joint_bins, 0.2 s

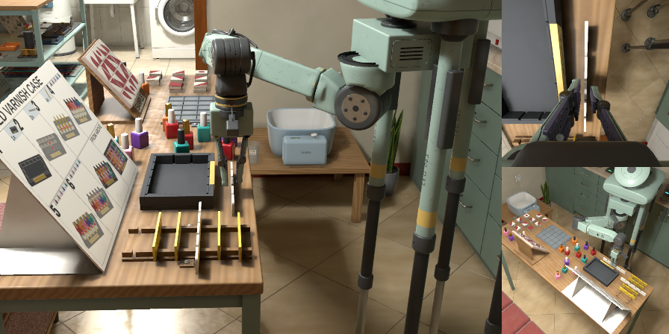R joints 40 102 -70 123 -69 99 6, 568 150 45, 0 0 -100, -99 17 0, 16. Torso joints 573. Base. Camera 790 1277 562, -21 -89 -40, -97 22 1

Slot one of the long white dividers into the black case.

129 127 126 129 126 127 128 35 128 128 128 128
